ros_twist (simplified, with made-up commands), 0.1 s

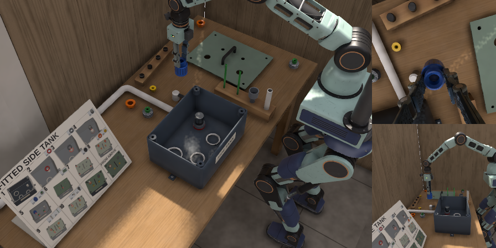R 639 69 157, 1 0 -100, -5 -100 0, 37. Base. Camera -113 1114 1324, 36 -52 -78, -82 -57 -1

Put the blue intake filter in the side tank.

twist: {linear: {x: -0.089, y: 0.158, z: 0.143}, angular: {x: -0.01, y: 0.02, z: 0.39}}
gripper: {position: 0.027}
cmd_vel: {linear: {x: 0.000, y: 0.000}, angular: {z: 0.00}}
